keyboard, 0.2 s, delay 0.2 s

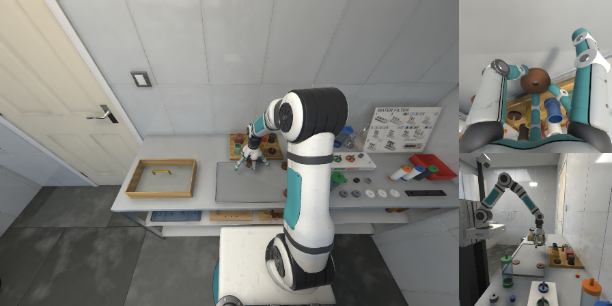R 122 730 529, 0 100 -1, -16 0 99, 50, tips 0 -32 146, 90 -29 145, 19 27 146, -20 27 146, -100 -33 140. Base. Camera 820, 0 77 64, 100 0 0

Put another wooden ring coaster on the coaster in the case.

> d34 r2 w31 x14
